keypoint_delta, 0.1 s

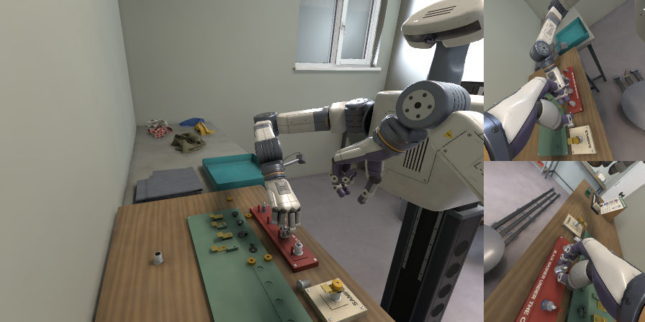R 123 414 577, -2 100 -3, 34 -2 -94, 13, tips 15 32 124, 24 59 125, 6 61 126, -10 41 61, -22 41 55. L 235 244 466, 0 100 0, 54 0 -84, 25, tips 15 -27 124, 24 -67 125, 6 -67 125, -10 -40 66, -21 -39 59. Base. Camera 457, 0 35 94, 100 0 0

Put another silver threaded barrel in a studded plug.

R500500500502500496498500504t500500500i500499500m500498499r500500501l500500500 L500500500502500496497500504t500500500i500499500m500500500r500500499l500500500 B500500500
